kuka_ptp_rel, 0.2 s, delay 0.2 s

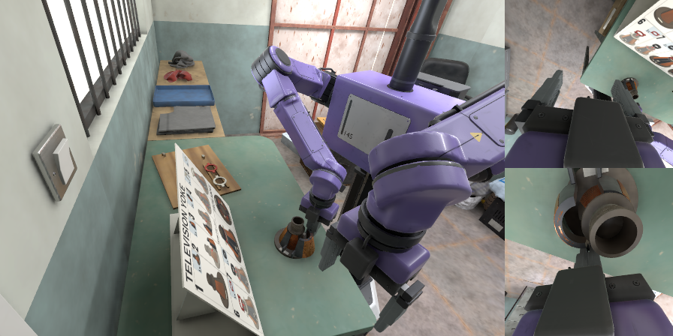R joints 114 -1 56 111 -59 -60 97, 327 48 28, -1 0 -100, 31 -95 0, 4. L joints 152 18 10 84 3 -85 32, 551 300 281, 0 0 -100, 0 -100 0, 94. Torso joints 724. Base. Camera 813 385 638, -48 -66 -58, -84 54 7

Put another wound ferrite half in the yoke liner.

R: PTP_REL {A1 0.02, A2 0.23, A3 -0.13, A4 0.14, A5 -0.12, A6 0.09, A7 -0.13}
R: GRIP(0.3)
L: PTP_REL {A1 -0.07, A2 -0.03, A3 0.02, A4 -0.09, A5 0.03, A6 -0.05, A7 0.01}
